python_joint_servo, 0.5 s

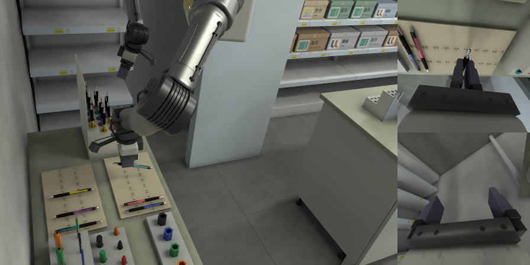R joints 64 48 -125 128 20 -71 114, 303 -220 143, 31 -4 -95, 13 99 0, 94. L joints 49 62 -109 116 43 -52 -97, 273 306 87, -1 -5 -100, 17 -98 5, 8. Torso joints 566. Base. Camera 249 1186 871, -17 -79 -59, -98 12 12
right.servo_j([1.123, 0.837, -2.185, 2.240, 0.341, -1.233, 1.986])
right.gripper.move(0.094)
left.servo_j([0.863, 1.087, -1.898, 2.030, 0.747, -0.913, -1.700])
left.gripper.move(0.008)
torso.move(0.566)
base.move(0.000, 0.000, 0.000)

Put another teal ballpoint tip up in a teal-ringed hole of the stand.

left.servo_j([0.658, 1.030, -1.840, 2.305, -0.258, -1.255, -1.352])
left.gripper.move(0.000)
